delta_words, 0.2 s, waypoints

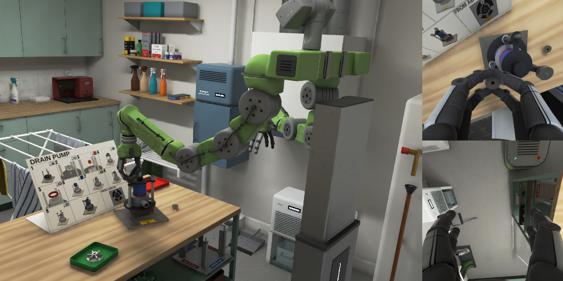R 291 549 1910, 0 100 0, -68 0 -73, 126, tips 18 -74 147, 18 74 147, -18 74 147, -18 -74 147. L -301 570 1454, 0 100 0, 92 0 39, 0, tips 19 6 146, 18 -6 146, -18 -6 146, -18 6 146. Base. Camera 759, 1 26 96, 100 -5 0

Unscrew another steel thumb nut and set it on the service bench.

R right 0 L right 4 up 18 away 1 cw 2t500493497i500510496m500511496r500489495 B500500500
